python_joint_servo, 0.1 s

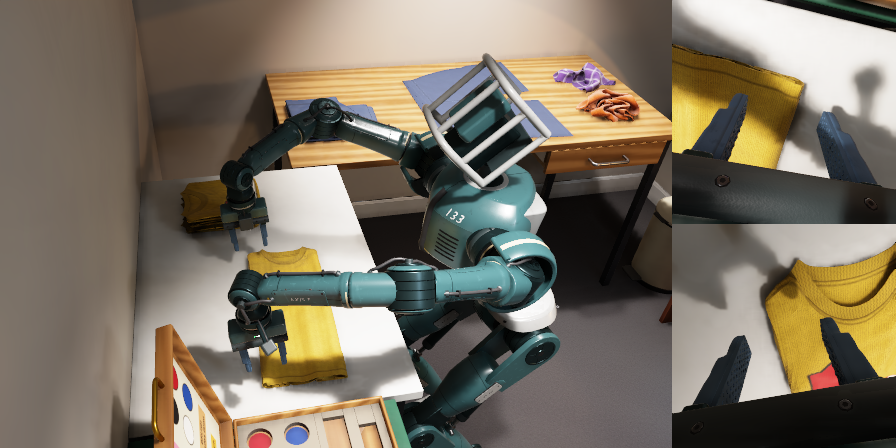R joints 109 26 -114 69 116 -87 -50, 549 -176 74, -10 2 -99, -99 4 10, 62. L joints 115 19 -133 59 131 -83 -67, 572 204 74, -13 2 -99, 99 -5 -13, 62. Torso joints 252. Base. Camera 670 1024 1100, -22 -75 -63, -97 25 4
right.servo_j([1.904, 0.455, -1.987, 1.208, 2.021, -1.510, -0.867])
right.gripper.move(0.062)
left.servo_j([2.003, 0.328, -2.315, 1.027, 2.279, -1.455, -1.173])
left.gripper.move(0.062)
torso.move(0.252)
base.move(0.000, 0.000, 0.000)

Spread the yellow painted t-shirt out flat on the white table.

right.servo_j([1.980, 0.516, -1.983, 1.350, 1.993, -1.477, -0.790])
right.gripper.move(0.070)
left.servo_j([2.057, 0.427, -2.215, 1.180, 2.170, -1.447, -1.076])
left.gripper.move(0.070)
